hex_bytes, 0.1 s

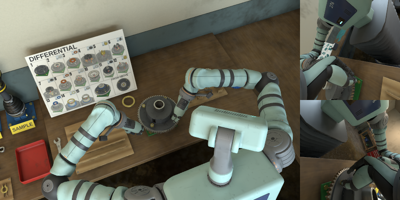R 95 1067 569, -17 98 10, -51 0 -86, 11, tips 13 23 105, 13 57 106, 5 36 62. L -71 1048 489, 2 99 17, -99 1 12, 0, tips 13 -31 105, 13 -48 105, 6 -36 62. Base. Camera 1180, -1 85 52, 100 1 0

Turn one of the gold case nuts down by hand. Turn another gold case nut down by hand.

8308428397E281578BDBE80080080080080080080080080078471D85482B8078FAFFF800800800800800800800800800800800800
